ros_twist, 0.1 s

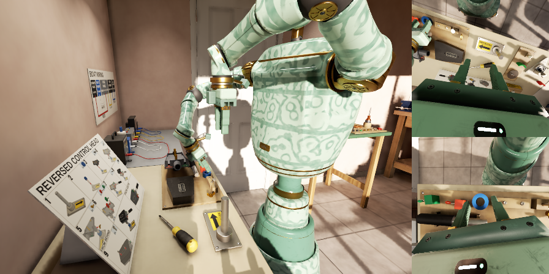R 305 -222 51, -49 -2 -87, -6 100 1, 48. L 362 50 308, 0 0 -100, 12 99 0, 45. Base. Camera 642 594 455, -37 -89 -28, -92 39 -1

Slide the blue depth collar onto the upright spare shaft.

right_twist: {linear: {x: 0.001, y: 0.000, z: -0.008}, angular: {x: -0.02, y: 0.00, z: -0.04}}
right_gripper: {position: 0.048}
left_twist: {linear: {x: -0.048, y: -0.166, z: -0.172}, angular: {x: 0.03, y: 0.01, z: -0.11}}
left_gripper: {position: 0.038}
cmd_vel: {linear: {x: 0.000, y: 0.000}, angular: {z: 0.00}}
